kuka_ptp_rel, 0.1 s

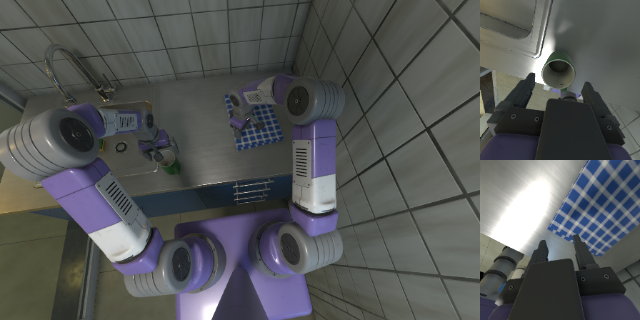R joints -6 50 5 93 -35 46 -13, 502 -87 115, 0 0 -100, 75 -66 0, 52. L joints -1 32 -10 112 -25 36 21, 431 236 139, 0 0 -100, 15 -99 0, 94. Torso joints 308. Camera 30 -8 884, 40 -6 -91, -15 -99 0

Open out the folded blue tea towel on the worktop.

R: PTP_REL {A1 0.03, A2 1.82, A3 -0.59, A4 -0.47, A5 -0.50, A6 -1.43, A7 0.44}
R: GRIP(45.1)
